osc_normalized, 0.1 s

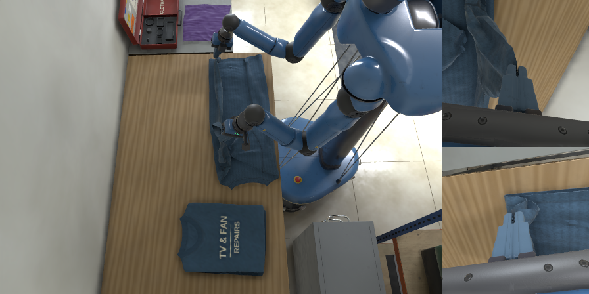R 540 -316 72, 33 1 -95, -94 -4 -33, 2. L 509 196 198, 52 1 -85, 85 7 52, 2. Base. Camera 481 788 1499, 3 -39 -92, -100 1 -3

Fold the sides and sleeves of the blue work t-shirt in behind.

[0.000, 0.000, 0.000, 0.000, 0.000, 0.000, 0.89, 0.000, 0.000, 0.000, 0.000, 0.000, 0.000, 1.00, -0.007, 0.000, 0.000]
